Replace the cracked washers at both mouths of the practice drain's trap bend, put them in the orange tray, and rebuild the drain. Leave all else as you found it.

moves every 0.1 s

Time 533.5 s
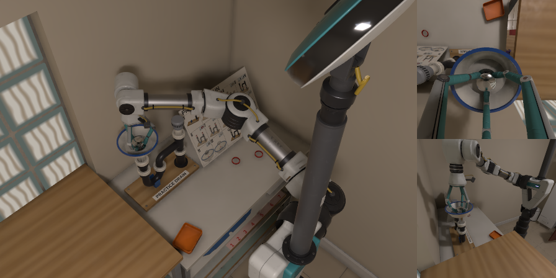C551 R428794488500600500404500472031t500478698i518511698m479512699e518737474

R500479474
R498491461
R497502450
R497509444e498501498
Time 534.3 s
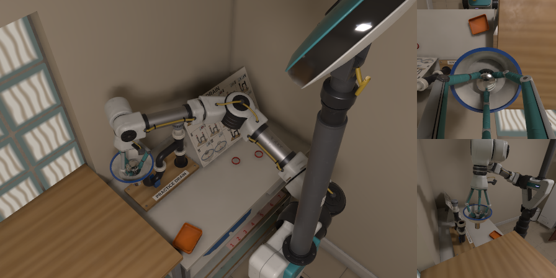C551 R426795456500600500404500472031t500478698i518511698m479512699e516734471

R497512441
R497512441
R497512441i477489492e484501483
R497512441
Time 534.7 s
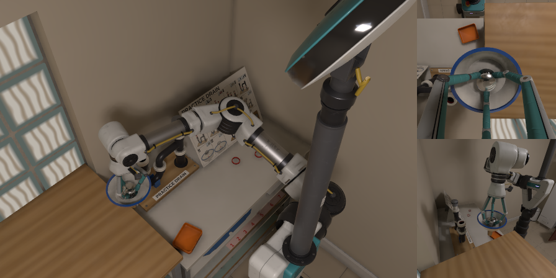C551 R425800436500600500404501472031t500478698i518511698m479512699e512734466

R497511441
R497511441
R497512441
R497512441
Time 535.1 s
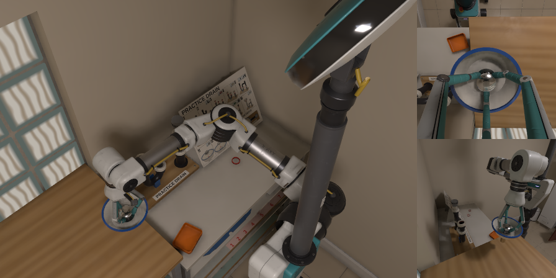C551 R424805416501600500404501472031t500478698i518511698m479512699e505735458

R497512441e481502471
R497511442t499516496i477489491
R497512444
R498516454
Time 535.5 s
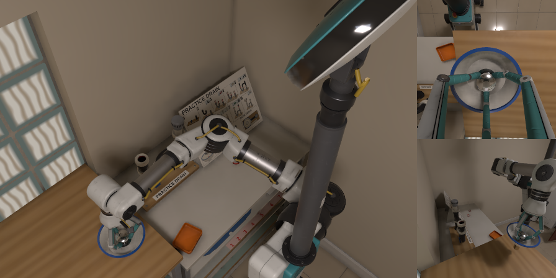C551 R423810396501600500404501472032t500478698i518511698m479512699e499736448

R498520466
R499520481
R500518492
R502514497
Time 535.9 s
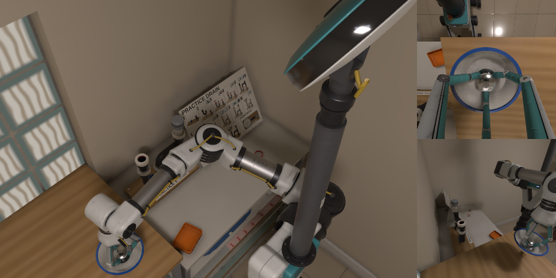C551 R422817387501600500404501472032t500478698i518511698m479512699e495740443

R502510499
R501505500
hold
hold
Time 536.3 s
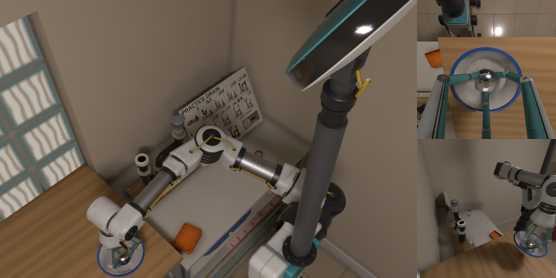C551 R423820387500600500404500472031t500478698i518511698m479512699e495741443

Rt499513496i483492494m520489492
Rt500504499i494497498m507496498
R501501499t500499500i501500500m499500500
R501500500t500499500i501501500m499501500
Rt500498500i501501500m499501500
R500499500t500498500i501501500m498501500
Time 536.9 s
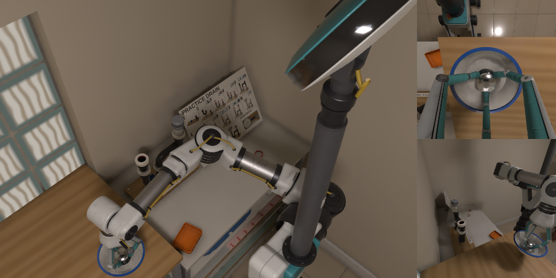C551 R423820387500600500404500472037t500475699i520512698m477513699e495741444

R500498499t500494500i506504500m495503500
R501496499t500489501i513508501m490506501
R501488498t500488501i513508501m491506501
R501477500i508504501e503487498
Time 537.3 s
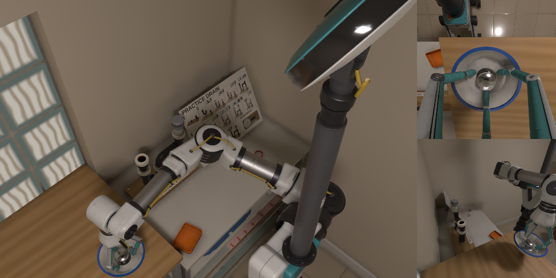C551 R423818387501600500404500472062t500463699i533519699m468519700e495741443

R501464505500501500500e505481499
R501457513500502500500e508479503
R503465528500503500500m499500500e511486514
R504478545500504500500e515492525
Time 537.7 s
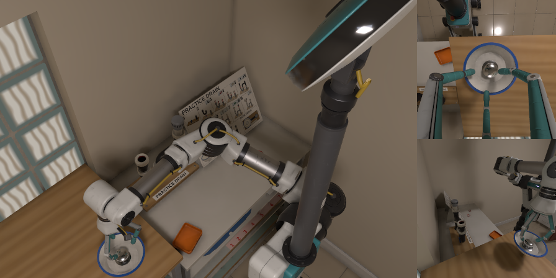C551 R423805393500600500403500474065t500461700i534520700m466519700e498734445

R504492558500506500500e518499533
R505499565500507500500e521501536
R505503566500507500500
R505504567501507500500
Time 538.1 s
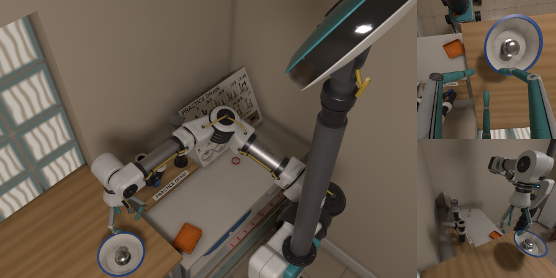C551 R424805416500600500402500482065t500461700i534520700m466519700e505734457

R505505567501507500500
R505505567501507500500
R505505567500507500500
R505505567500506500500e517506522
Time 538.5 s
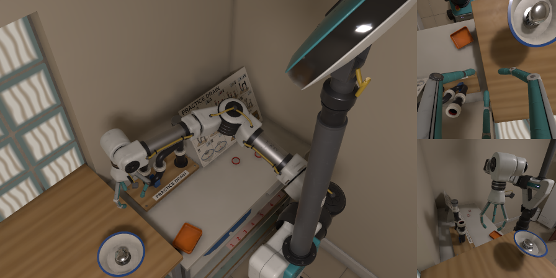C551 R425807440500600500400500491065t500461700i534520700m466519700e512737468

R505505566500506500500
R505504566501507500500
R505504566501507500500
R505505566501507500500
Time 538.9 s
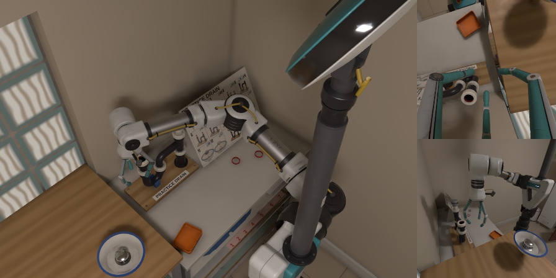C551 R427809464500600499400500499065t500461700i534520700m466519700e518739475

R504504564501507500500
R504504559501506500500e501507504
R503503548501505500500
R502501534501503500500
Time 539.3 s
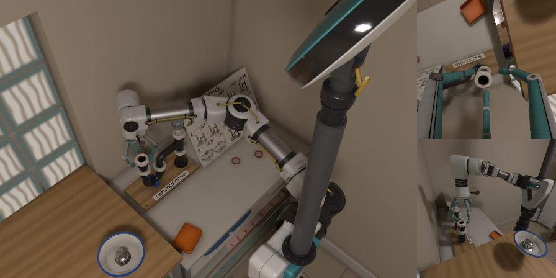C551 R428811484500600500400500506065t500461700i534520700m466519700e520742477

R501500518501502500500
R501499507
hold
hold
hold
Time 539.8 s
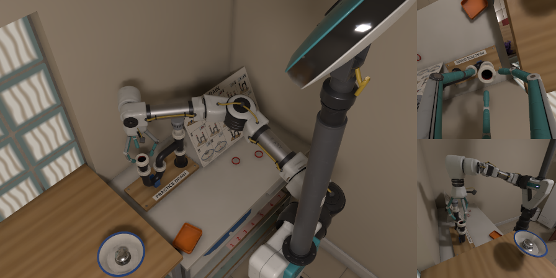C551 R428811488501600500400500507065t500461700i534520700m466519700e520743478

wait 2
R500509498
R500520498
R500532498
R500535498
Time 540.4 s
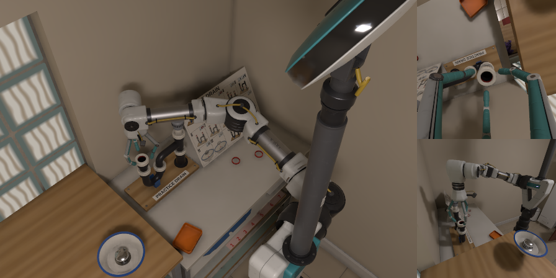C551 R428817488500600500400500507065t500461700i534520700m466519700e520746478

R500531498
R500522499
R501512499
hold
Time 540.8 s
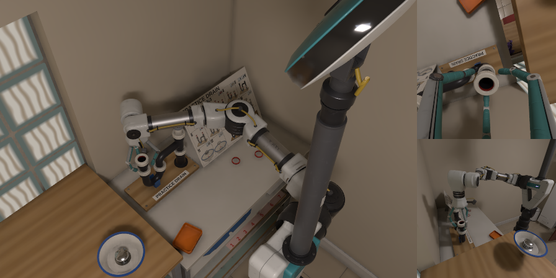C551 R428826488501600500400501507065t500461700i534520700m466519700e520751480

hold
hold
R500499498t500503500i497499500m503499500
Rt500508500i493496500m508496500
Rt500512500i490494500m511494500
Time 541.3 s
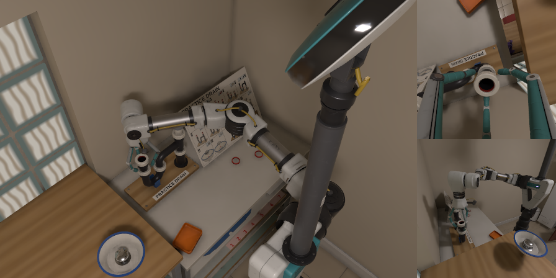C551 R428826488500600500400500507059t500465700i531518700m469518700e520751480

Rt500512500i490494500m511494500
Rt500505499i494497499m506496499
Rt500513496i483490494m518489494
Rt500524491i470482487m532481486
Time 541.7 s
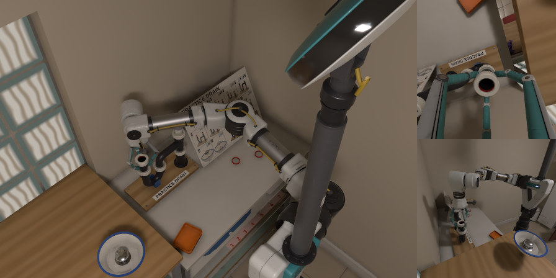C551 R428826488500600500400500507039t500474699i522513699m477514699e520751480

Rt500530489i463479484m539477482
Rt500531489i462478483m540476481
R500497499t500530489
R500495499e498496497
R500494499m539475481
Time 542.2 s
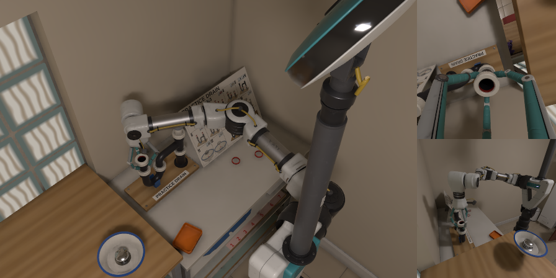C551 R428826488500600500400500507038t500476698i522513698m478514699e520751480

R500492498
R501493498
R500495498
R500495498
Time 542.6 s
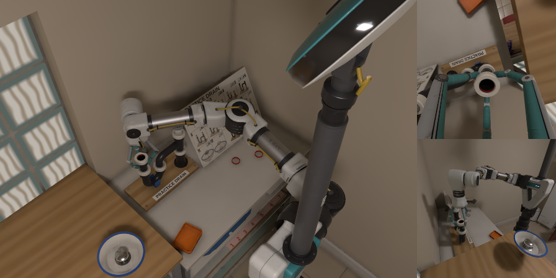C551 R428824488500600500400500507037t500476698i522513698m478514699e520749479

R500494498
R501494498
R500494498
R500494498
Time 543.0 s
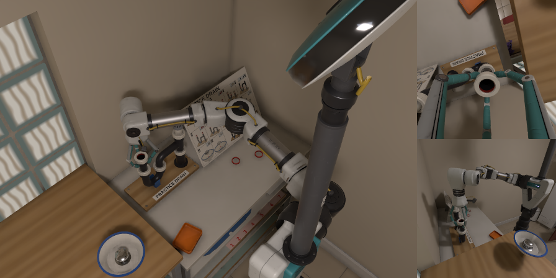C551 R428823488500600500400500507037t500476698i522513698m478514699e520748479

R500494498
R501494499
R501495499t500529490i462479483m539473481
R501495499
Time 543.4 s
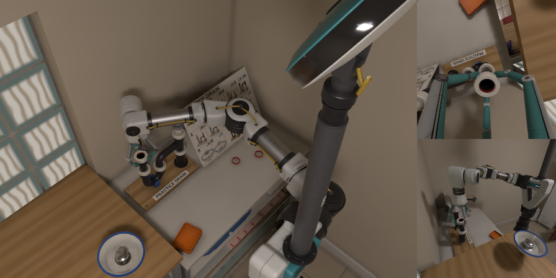C551 R428821488500600500400500507037t500476698i521513698m477514699e520748479

R500495498
hold
R500497498
hold
hold
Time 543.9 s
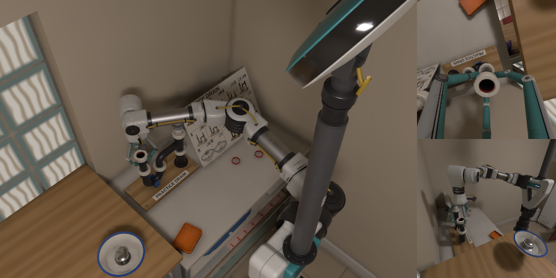C551 R428820488500600500400500507037t500476698i521513698m477514699e520747479

R501487498
R500476496
R499471486
R497476474
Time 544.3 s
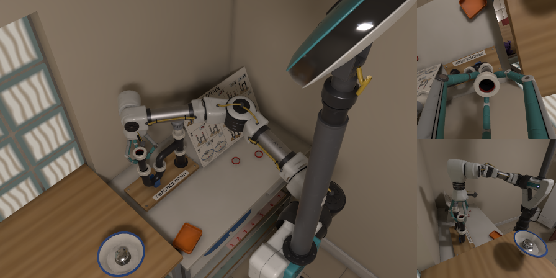C551 R428813486500600500400500507037t500476698i521513698m477514699e520745478

R495487460e495491493
R493498450i464478483m539474480e493494492
R492504443e491497491
R492506442e489499490
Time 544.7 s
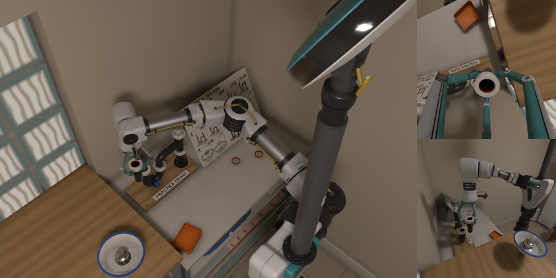C551 R426813469500600501400500507037t500476698i521513698m477514699e518742476

R492506441e486499488
R492506441499500500500
R492506440
R492506441
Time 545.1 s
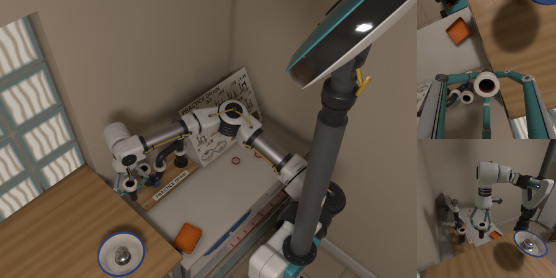C551 R423815448500600500400500507037t500476698i521513698m477514699e513741471

R493507441
R493507444e482500480
R494511455e485504483
R496516468e490506489
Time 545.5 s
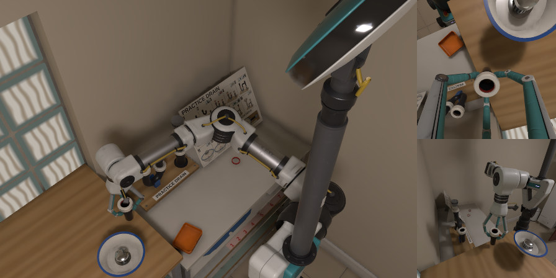C551 R420818431500600500400500507037t500476698i521513698m477514699e507742464

R498519482
R499518492
R500514497
R500511499
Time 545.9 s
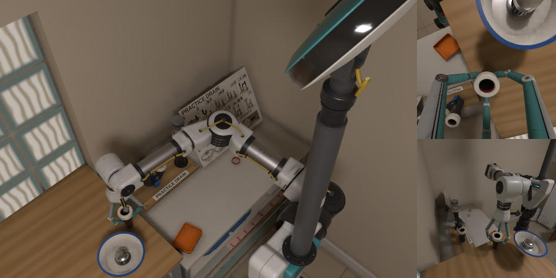C551 R420825428501600500400501507037t500476698i521513698m477514699e505745462

R500507499500500501500
hold
hold
hold
R500500499t500522494i472483489m531480487
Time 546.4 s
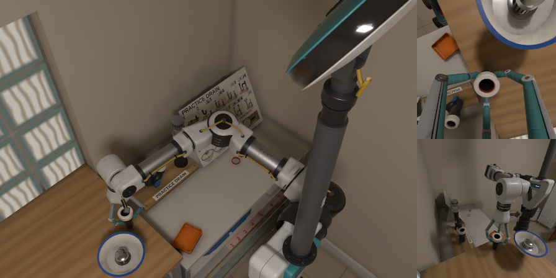C551 R420826428500600500400500507037t500476698i521513698m477513699e505746463

Rt500507498i490494497m511493497
R500499499t500499500i500501500m499500500
R500498499t500499500i501501500m499501500
Rt500499500i501501500m499501500
Rt500499500i502501500m499501500
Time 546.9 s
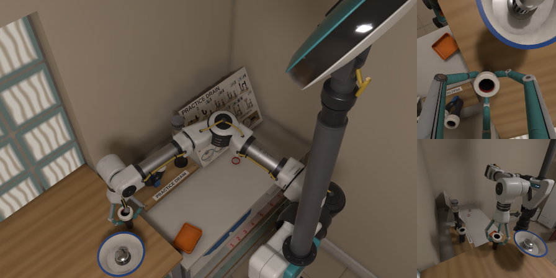C551 R420826428500600500400500507043t500473698i523514699m475515699e505746463

R500497499t500494500i505503500m495503500
R500495498t500487501i511506501m490505500
R501487498t500489501
R501477498
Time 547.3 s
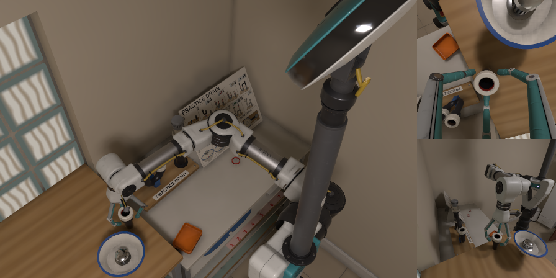C551 R420824428500600500400500507064t500461699i533519699m467519699e505745463

R501460499
R501446501e503473493
R505439509
R510441519501501499500
